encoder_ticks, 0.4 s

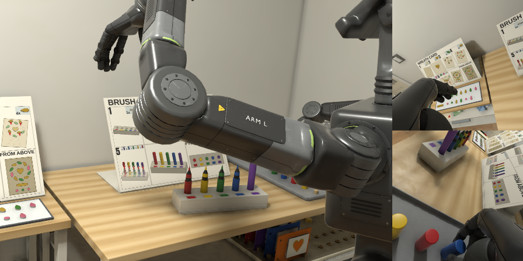R joints 99 86 -108 92 125 -57 -68, 416 -440 41, 0 0 -100, 51 86 0, 5, tips 15 34 124, 16 63 125, 6 44 68, -10 40 61, -21 40 55. L joints 116 49 -61 90 -101 106 -143, 499 281 418, 0 0 -100, -100 0 0, 96, tips 15 12 123, 21 -106 124, 4 -106 125, -13 -107 122, -28 -104 102. Torso joints 237. Base. Camera -176 999 543, 55 -80 -25, -81 -58 8
3176,3023,821,3091,3470,1398,1279,5,15,34,124,16,63,125,6,44,68,-10,40,61,-21,40,55,3369,2604,1349,3078,900,3255,426,96,15,12,123,21,-106,124,4,-106,125,-13,-107,122,-28,-104,102,237,0,0,2048

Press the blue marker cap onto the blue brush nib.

3190,3031,836,3108,3453,1381,1309,0,17,51,117,19,45,119,6,44,65,-10,40,58,-21,41,52,3369,2604,1349,3078,900,3256,426,96,15,12,123,21,-106,124,4,-106,125,-13,-107,122,-28,-104,102,237,0,0,2048
